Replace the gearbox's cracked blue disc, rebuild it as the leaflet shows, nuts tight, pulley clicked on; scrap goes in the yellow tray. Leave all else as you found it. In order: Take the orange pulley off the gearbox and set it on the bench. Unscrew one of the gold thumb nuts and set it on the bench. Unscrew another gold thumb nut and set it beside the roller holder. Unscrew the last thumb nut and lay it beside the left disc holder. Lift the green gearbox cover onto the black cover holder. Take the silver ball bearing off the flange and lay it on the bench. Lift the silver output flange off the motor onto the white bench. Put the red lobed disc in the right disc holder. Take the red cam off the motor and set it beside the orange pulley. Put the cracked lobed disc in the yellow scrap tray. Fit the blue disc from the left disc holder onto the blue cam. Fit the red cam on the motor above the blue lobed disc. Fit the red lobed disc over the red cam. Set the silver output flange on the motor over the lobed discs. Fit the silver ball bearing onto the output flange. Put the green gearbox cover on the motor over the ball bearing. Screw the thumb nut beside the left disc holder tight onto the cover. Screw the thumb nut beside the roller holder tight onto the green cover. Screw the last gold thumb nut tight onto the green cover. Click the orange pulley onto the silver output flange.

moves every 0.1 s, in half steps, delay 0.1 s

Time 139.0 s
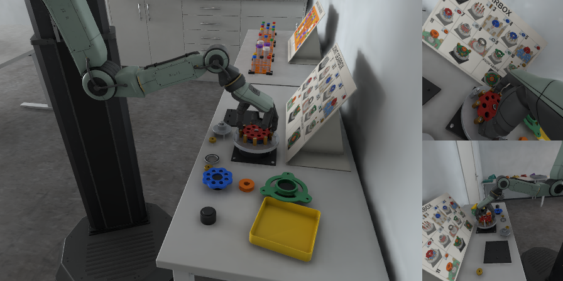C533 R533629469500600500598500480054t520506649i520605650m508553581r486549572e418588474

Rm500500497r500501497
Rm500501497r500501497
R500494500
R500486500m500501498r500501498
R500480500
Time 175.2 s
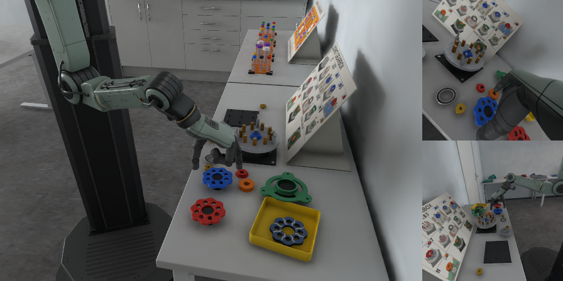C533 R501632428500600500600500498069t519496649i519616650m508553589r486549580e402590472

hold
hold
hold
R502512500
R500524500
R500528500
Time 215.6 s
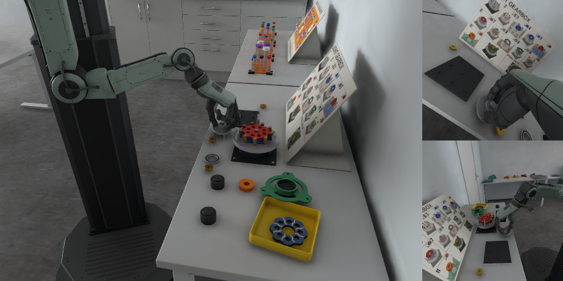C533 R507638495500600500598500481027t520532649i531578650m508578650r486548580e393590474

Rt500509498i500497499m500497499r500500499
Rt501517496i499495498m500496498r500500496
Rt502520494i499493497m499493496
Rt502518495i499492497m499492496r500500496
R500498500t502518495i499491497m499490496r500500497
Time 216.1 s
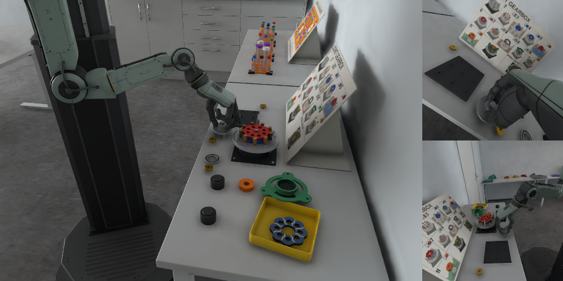C533 R507638495500600500598500481024t520534648i531576650m508578650r486548577e393590474

R500490500r500500497
R500480500r500501497
R500468500m500491497r500501497
R505448497
R511424490i498491498r500501497
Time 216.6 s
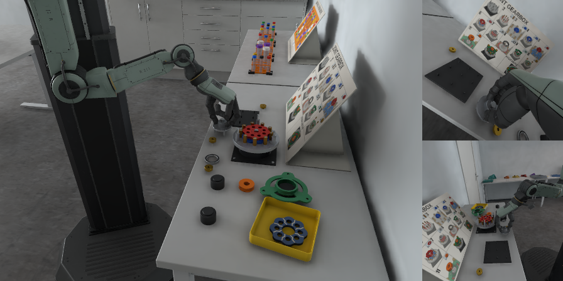C533 R506634495500600500598500480023t520535648i531576649m508577649r486549572e394590474

R519410480
R531404467500502500500
R545414452r500501498
R559428439500502502500
R568450428
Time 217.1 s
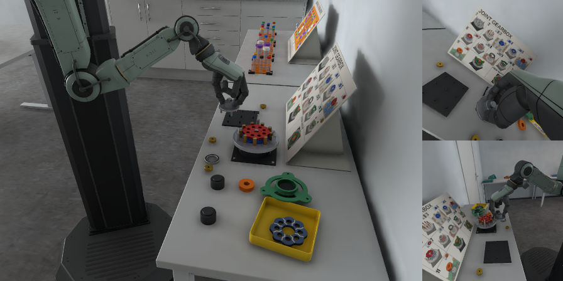C533 R514611487501600500598499480023t520535648i531576650m508577650r486550569e405590476

R573474424
R565502432498502500500
R548528448
R529544468
R509552488
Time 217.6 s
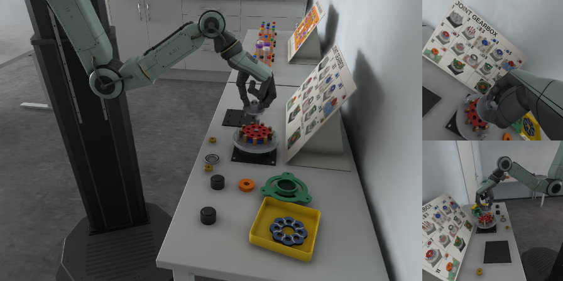C533 R531607469499600500598501479023t520535648i531576650m508577650r486551567e423587474

R500546500
R498532501
R500518502
hold
hold
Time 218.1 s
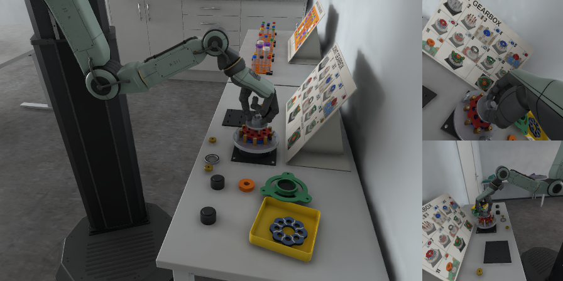C533 R532617467500600500598500478023t520535648i531576650m508577650r486551567e421587474

hold
hold
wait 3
R500504498500502502500
R501508496
R500510498
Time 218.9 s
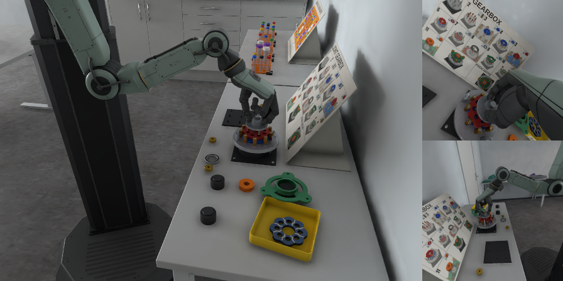C533 R532618467499600499597501478023t520535648i531576650m508577650r486551567e421587474

R500508500
R500504500
hold
R500500500
hold
R500500500
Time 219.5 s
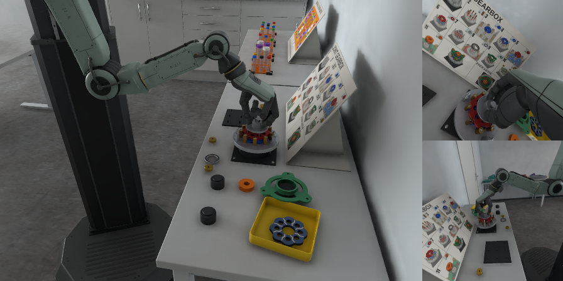C533 R533620467499600499597501478023t520535648i531576650m508577650r486551567e420587474

R500506500
R500512500
R498516500
R498514500
hold
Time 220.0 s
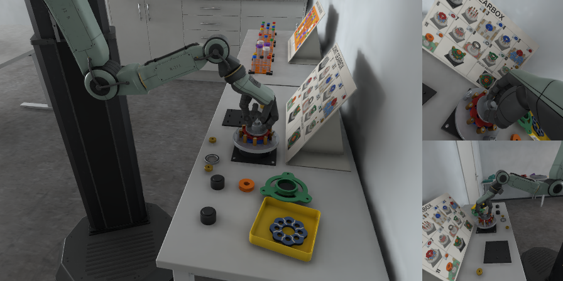C533 R532623467499600499597501478023t520535648i531576650m508577650r486551567e420587474

R500502500
hold
hold
Rt501513497i499492498m500493498
Rt500504499i499497499m500498499
Rt500499500i500501500m500501500
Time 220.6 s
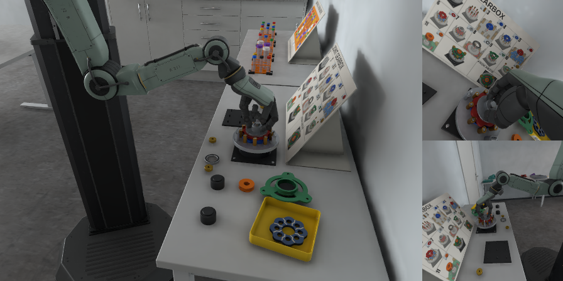C533 R533623467499600499597501478023t520534648i531576650m508577650r486551567e419587474

hold
Ri500501500m500501500
R500498500t500500499i500501500m500501500
R500490500t500498500i500503500m500503500
R500480500t500493500i500509500m500508500r500499503
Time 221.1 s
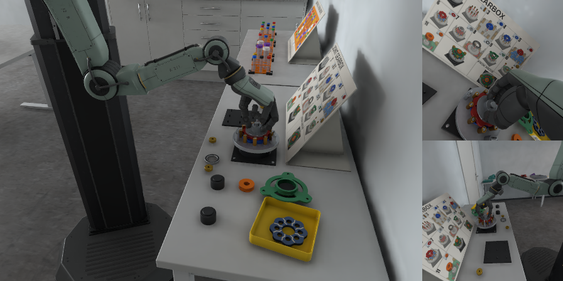C533 R532623467499600499597501478027t520532648i531578650m508579650r486551567e419587474

R500472500t500491500i500510500m500509500r500498507
R500468500500500498500t500494500i500507500m500506500r500497508
R500474500r500498508
R500482500r500500505
Rr500500504
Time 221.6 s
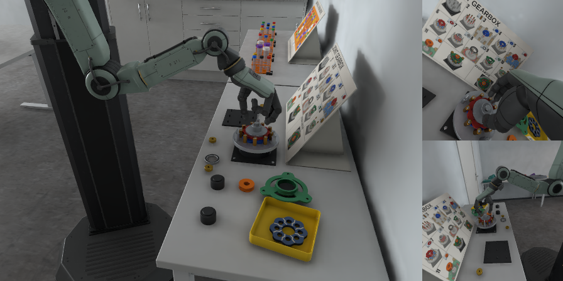C533 R532616467500600500597500477045t519524648i531588650m508588650r486548576e421587474

hold
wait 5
Rt500499501i499502501m500499500
Rt500492502i498511502m499488493
Rt500479502i495524502m499474475
Rt500469499i494531498m500467452
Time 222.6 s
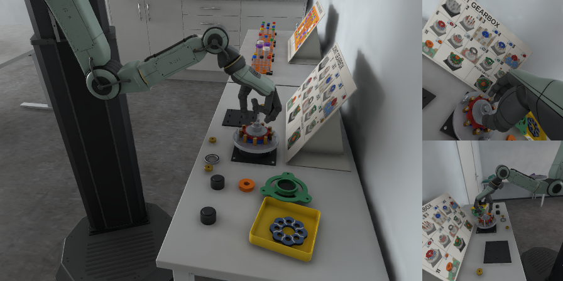C533 R533615467500600500597500478047t519522649i530592651m508585648r486548580e421587474

Rt500472497i493525496m500477453
Rt500482497i493513496m501492471
Ri495505498m501498489
Rm501500494
Rm500500495
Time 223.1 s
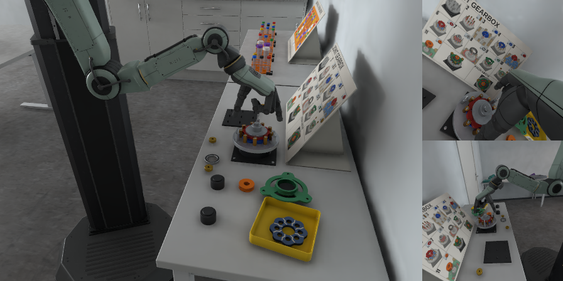C533 R533615467500600500597500477082t519487647i520625648m508552595r486548580e421587474

hold
R499500498t500501501i500493502
R487498495500498500500t500505501i500489502
R471498491500496500500t500508501i500487501
R447500480502494500500t500511501i500489500
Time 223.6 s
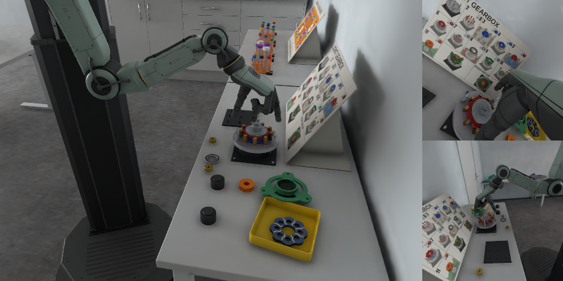C533 R532615467500600499598500478079t519488648i520619650m508552590r486548580e420587473

R422502472502494500500t500510501i500490500
R404506465500492500500t500507499i500490498
R398512464500492502500t500506499i500489493
R406520466500492502500t500507499i501489487
R421526472500492502500t500509499i502490483
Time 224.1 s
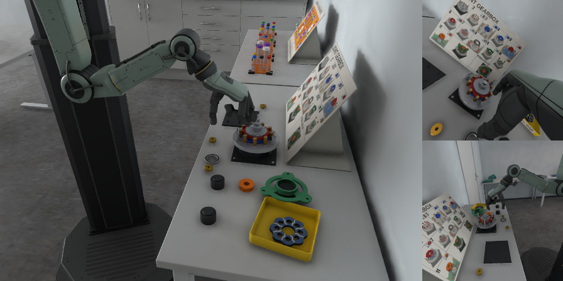C533 R510616459500600500599500485055t519502649i520600647m508552590r486548580e400590474

R449538481t500509495i501497492
R474550489500498502500t501511488i501497494
R491556496t502511482
R498560500t502510492i501497497
R500558500t499503504i501495498m500500498r500501498
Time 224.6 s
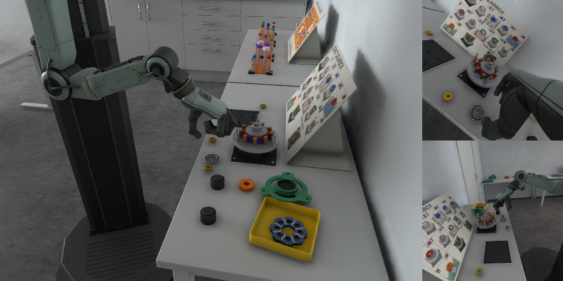C533 R497628454500600500599500489033t521519637i522589631m508552590r486548580e387589478

R498554500t499498502i500501500m500501500r500501500
R498540500t500500496i500501500
R500526502t500504494i500498499m500500499r500500499
R500512502t501500495i500501500m500500501r500500501
Rt501500496
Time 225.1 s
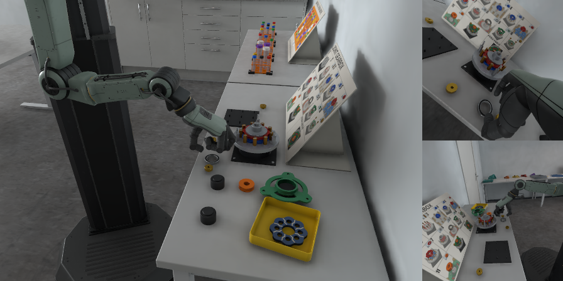C533 R497640454499600500599501489029t521523633i522588630m508553589r486549579e385589479

Rm500500501
Rt500500498
Rt500500499
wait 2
R500506500500506500500
R500510498500514498500
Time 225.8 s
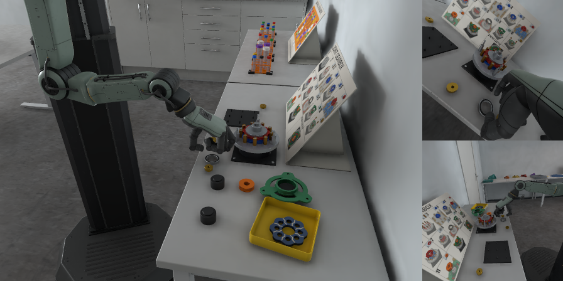C533 R497641454500600500599500488029t522523629i522589630m508553590r486549580e385589479

R500514498500520500500
R500516500500524500500
R500520500498516500500
R500522500
R500520500
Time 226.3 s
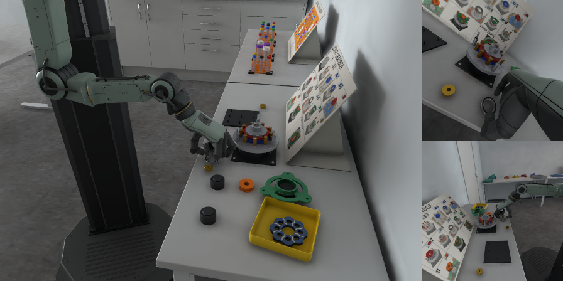C533 R497646454500600500596500472029t522523629i522589630m508553590r486549580e383589478

R500514500
R500508500
hold
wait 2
Rt500503500i500496500
Rt500504500i500495500
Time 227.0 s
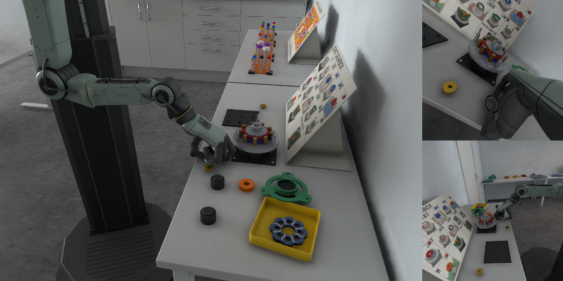C533 R497648454500600499596500472029t522523629i522589630m508553590r486549580e383589478

Ri500495500
Rt500504500i500495500
Rt500501499i500499499r500500499
R500500500t501504498i501497498m500500497r500500497
Ri501496498m500500496r500500496
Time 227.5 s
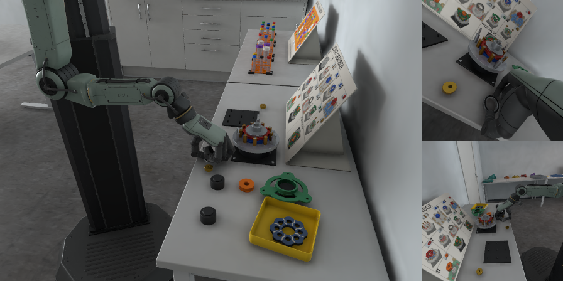C533 R497648454500600499596500472024t522525629i522585630m508553590r486549580e383589478

Rt501505499i501495499
Rt500504499m500500496r500500497
Rm501500496r500500497
Rr500500497
R500496500m500500496r500501497
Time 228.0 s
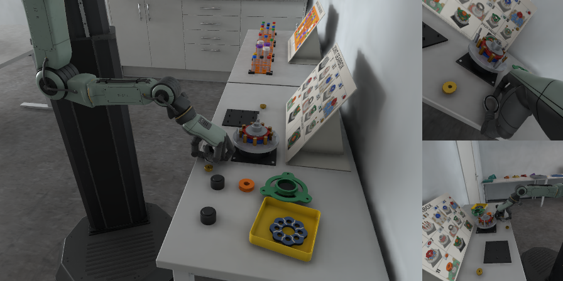C533 R497648454500600499596500472024t523526629i523585631m508553583r486549574e383589478

R500490500m500500496r500501497
R500480500
R500466500m500500497r500501497
R506442501
R515418506m500501497r500501497
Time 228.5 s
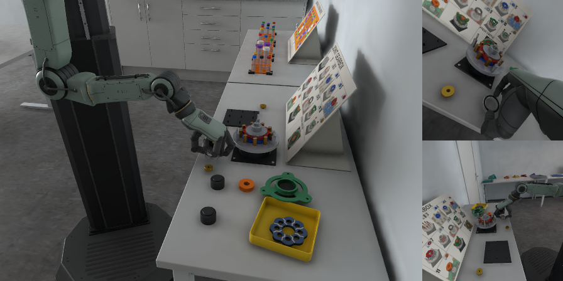C533 R497642454500600499596500472024t523526629i523585631m508553578r486550570e383589478

R530404512500498500500
R549402517502496500500
R571412522501494502500
R590430529500494502500
R597458533500494500500
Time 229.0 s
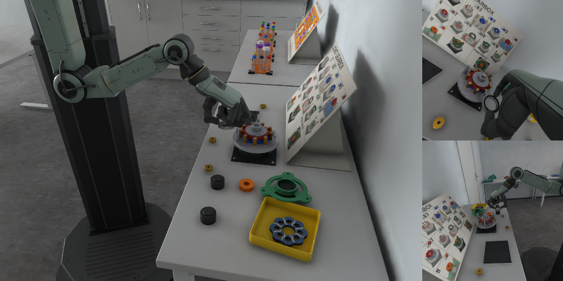C533 R511617459500600500597500475024t523526629i523585631m508554576r486551568e397590475

R598486535500494500500
R581510529500494500500
R555530520
R529536509500498498500
R510530502
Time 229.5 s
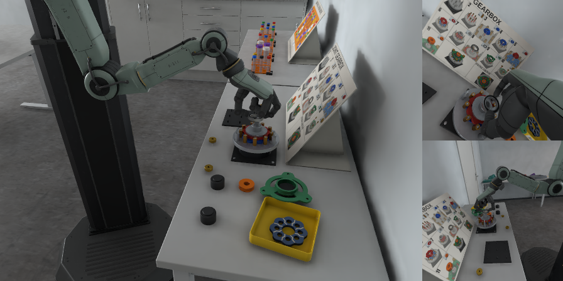C533 R532618466499600499598501480024t523526629i523585631m508554576r486551568e420587473

R500520500
hold
hold
hold
hold
hold
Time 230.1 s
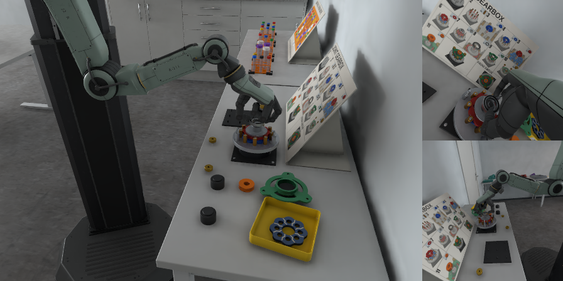C533 R532622466500600499598500480024t523526629i523585631m508554576r486551568e419587473

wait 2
R498502500507500498500
R499504498514500495500
R499504496518500492500
R499504496518500492500
R497508497
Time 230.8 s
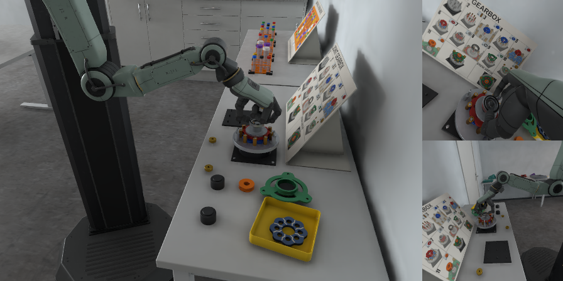C533 R532622466503600508598498480024t523526629i523585631m508554576r486551568e417588472

R498510500502500499500
R500506500
R500502500
hold
hold
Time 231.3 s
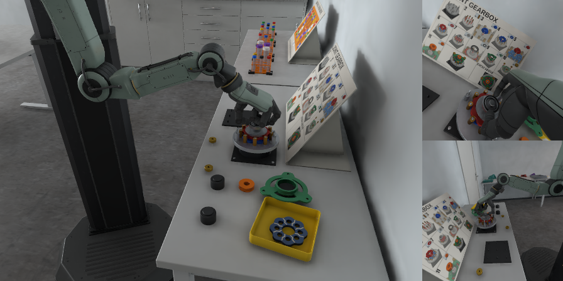C533 R532624466505599513598497480024t523526629i523585631m508554576r486551568e416588472

R500506500t499504499r500501500
R500514500
R500516500
R500514500
hold
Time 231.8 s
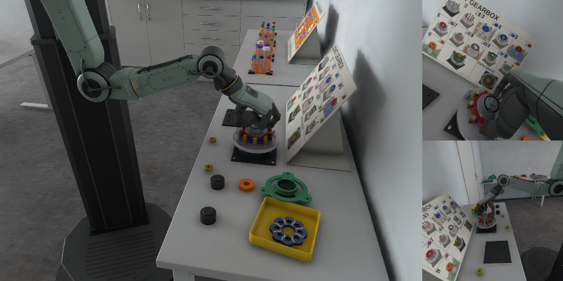C533 R532627466505599513598497480024t522526629i523585631m508554576r486552568e415588472

hold
Rt500503499i501496499
Rt500501500i500499500
Rt500499500i500501500
hold
Rt500498500i500502500
R500498500t500497500i500504500m500499505r500498504
R500486500498498501500i499503500m500499507r500497507
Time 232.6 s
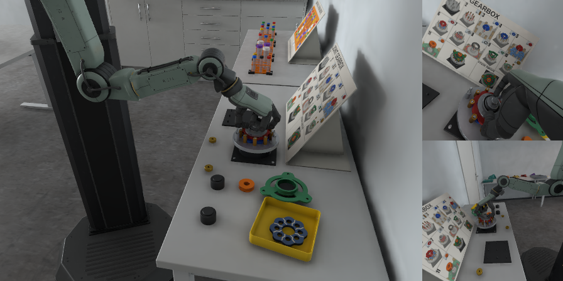C533 R532627466505599513598497480027t522525629i523587631m508554576r486552568e415588472

R500470500493500504500m500500507r500497508
R501460502486502507500m500500507r500499507
R501458504482500508500m500500507r500499505
R501464504486500505500
R501474502493500502500r500500502
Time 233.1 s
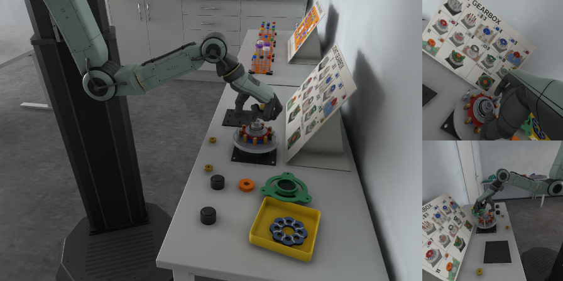C533 R532618466501600502598499480029t522523629i522589631m508553587r486548578e419588473

R500488500m500500501
hold
hold
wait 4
Rt500500501i500501502m500500501
Rt500495509i500509511m499501514
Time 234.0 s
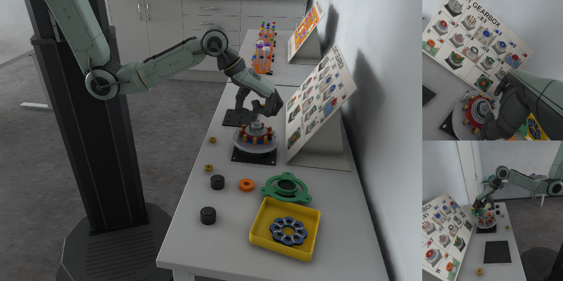C533 R532616466500600500598500480029t522523629i522589631m508553589r486549580e421587473

Rt501483518i502522518m498517541
Rt501471517i506530515m499543555
Rt498472509i508524506m501568543
Ri507511501m502549521
Rt497492499i504504500m501531503
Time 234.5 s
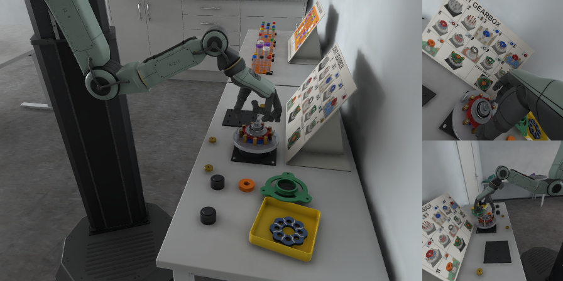C533 R532616466500600500598500480092t522495649i527621650m507592647r486549580e421587473

Rm501513499
hold
Rt500499500m500504500
hold
R502498490
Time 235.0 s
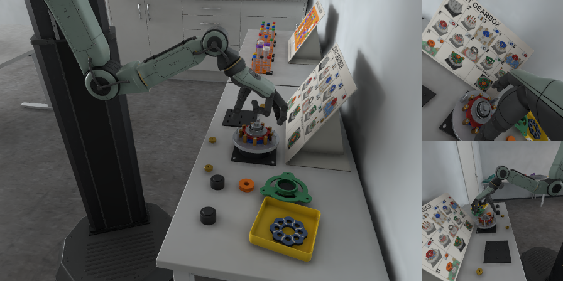C533 R532616466500600500598500480115t519487648i531623650m508626650r486549580e421587473

R506496475498500501500
R515498448
R524504423498498501500
R526510406498498501500
R529514396496500501500
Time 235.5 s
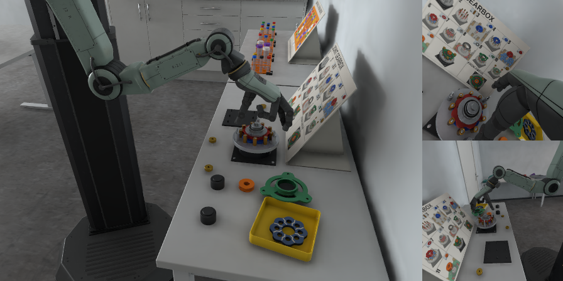C533 R535616455499600499598501481115t520487647i531623650m508626650r486549580e425586470

R531518394
R531522394496500499500
R529528402496500499500
R525534411496500501500
R519538433
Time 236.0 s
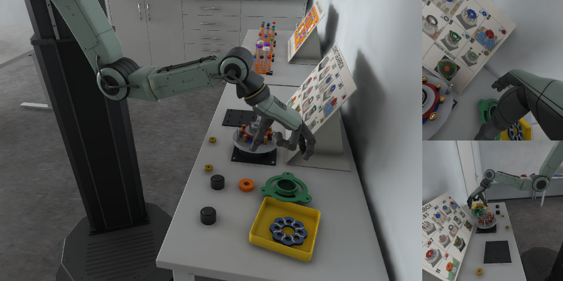C533 R544622427498600496598501481115t520487647i531623650m508626650r486549580e436581460

R514538454496500499500
R506532475
R502522490497500497500
R500512498
hold
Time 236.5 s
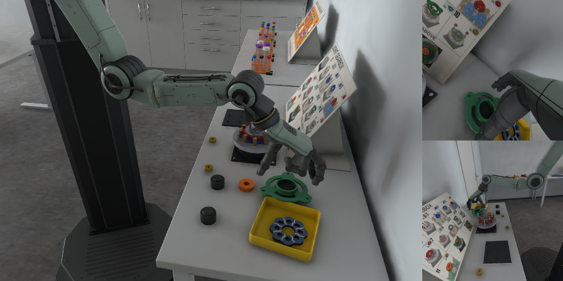C533 R547631414498600494598501481115t520487647i531623650m508626650r486549580e440578455

hold
hold
hold
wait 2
R498512500
R498526500502500500500
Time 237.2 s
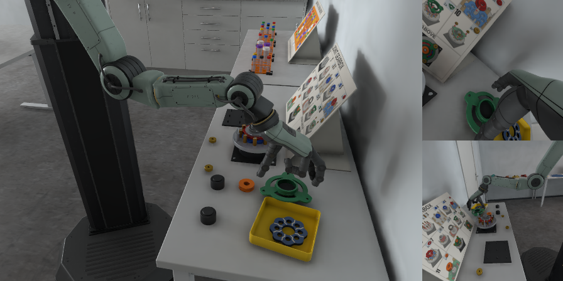C533 R547632414498600493598501481115t520487647i531623650m508626650r486549580e439579455

R498532500
R500530500
R500524502
R500516502
R500508500
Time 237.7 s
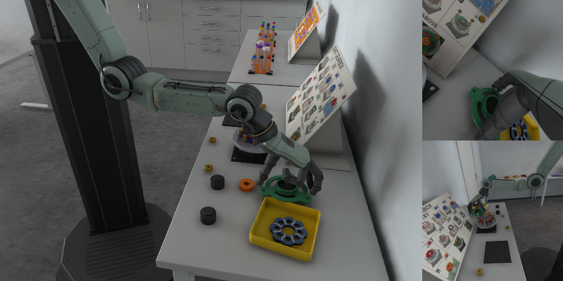C533 R547639415498600494598501481115t520487647i531623650m508626650r486549580e439579455

hold
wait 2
Rt500505501i500497500m500496500
Rt500507501i500495500m500495500
Ri500497500m500495500
Ri500504499m500495500
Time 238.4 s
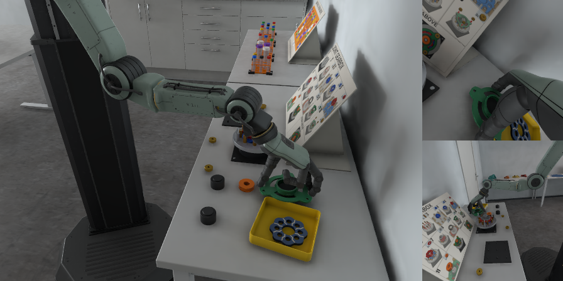C533 R547640415498600494598501481112t520490648i531620651m508623650r486549580e439579455

Rt500498501m500495500
Rm501500500
Rt500505502i500498500m500497500r500500499
Rt500513503i500493502m500493501r500500496
Rt500518503i500491502m500490500
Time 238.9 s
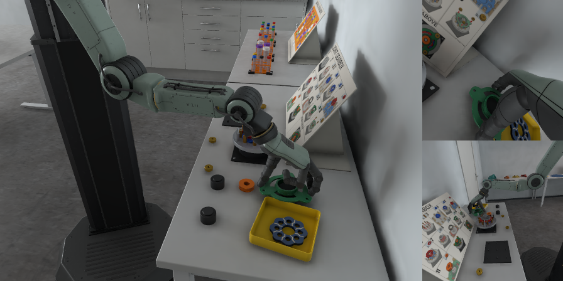C533 R547640414498600494598501481112t520491649i531622650m508621650r486549579e439579455

Rt500516503m500490501r500500496
Rt500516503i499492501m500488500r500500497
Rr500500497
Rr500501497
Rt500517503r500501497
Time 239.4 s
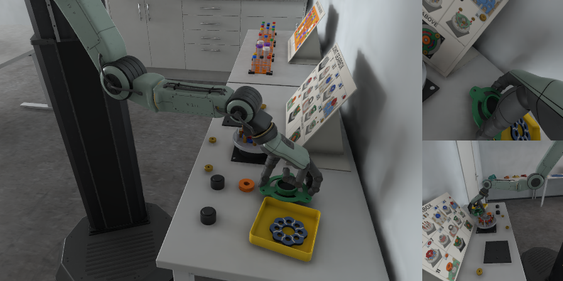C533 R547640415498600494598501481107t520493649i531618651m508620650r486549574e439579455

hold
R498496500i499494502r500501497
R498492500
R500482502
R499468504500498500500r500501498
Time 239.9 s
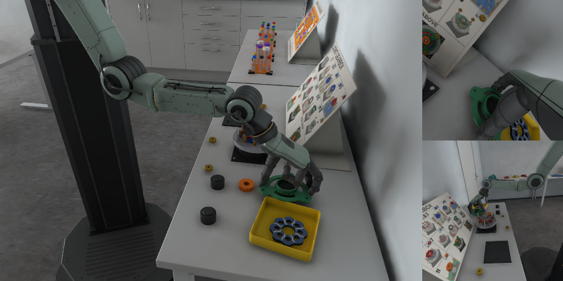C533 R547640415498600494598501482107t520494649i530619651m508619650r486550569e439579455

R496452516
R489436536502498500500
R482432562502498500500
R479438581502496499500
R475450597504496499500
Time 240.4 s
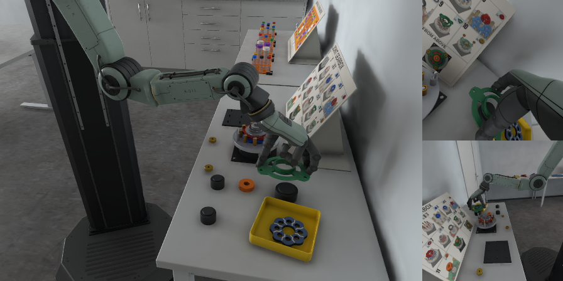C533 R544626422498600495599501483107t520493649i530619651m508619650r486551567e436581459

R472458602504496501500
R471466604504496501500
R471474606504496501500
R472484600504496501500
R476494593504496501500
